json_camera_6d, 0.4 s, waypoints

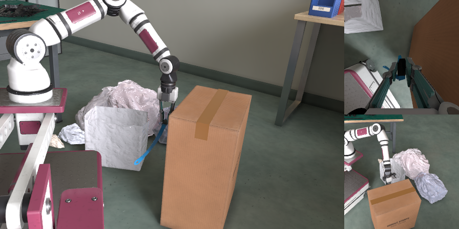R -28 17 1480, -7 91 41, 98 14 -15, 20. Camera 1021, 8 -91 -41
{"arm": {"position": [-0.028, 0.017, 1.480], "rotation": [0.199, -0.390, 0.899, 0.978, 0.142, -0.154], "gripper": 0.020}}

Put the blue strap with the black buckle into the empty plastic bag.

{"arm": {"position": [-0.012, -0.068, 1.424], "rotation": [0.199, -0.386, 0.901, 0.977, 0.146, -0.154], "gripper": 0.013}}
